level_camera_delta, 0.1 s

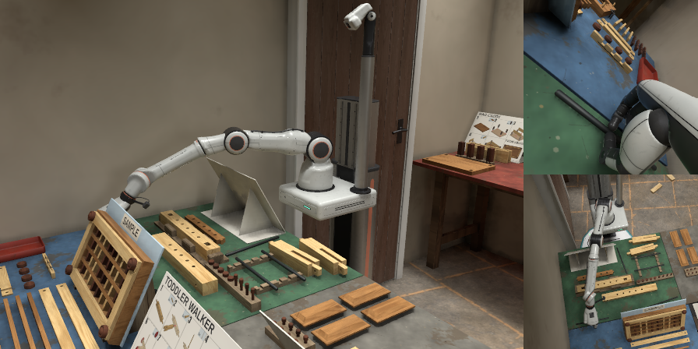R -617 836 1806, -10 99 12, -85 -2 -52, 0, tips 24 52 154, 26 78 156, 9 62 91, -14 58 82, -30 58 74. Base. Camera 1595, 0 29 96, 100 0 0

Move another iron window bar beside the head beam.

R500496500500499500500t501508497i501493497m500502498r499502498l500501498 B500500500
